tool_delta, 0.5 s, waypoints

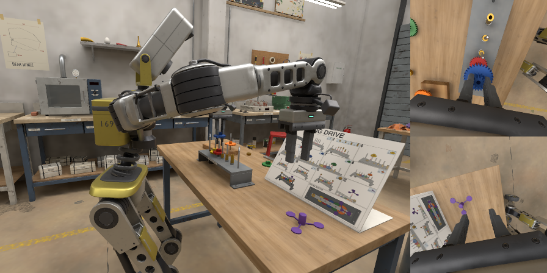R 242 161 513, 0 100 0, -91 0 -41, 43. L 81 208 1054, 0 100 0, -91 0 -42, 20. Base. Camera 407, 1 22 98, 100 -2 0

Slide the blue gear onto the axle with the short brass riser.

R500500500500500500500 L538501513500500500480 B500500500
